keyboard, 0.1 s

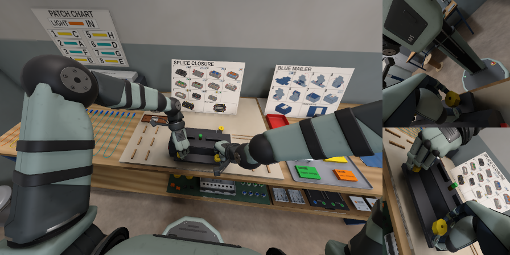R 113 484 256, 0 100 0, -29 0 96, 20, tips 13 17 104, 12 62 105, 6 36 62, -9 34 55. L -47 484 277, 0 100 1, -38 0 92, 21, tips 12 -16 105, 12 -63 105, 6 -37 62, -8 -33 56. Base. Head 6 49. Camera 585, 0 75 66, 100 0 0

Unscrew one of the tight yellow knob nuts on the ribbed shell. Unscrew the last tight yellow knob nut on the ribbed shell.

R> s1 e7 L> s1 e7
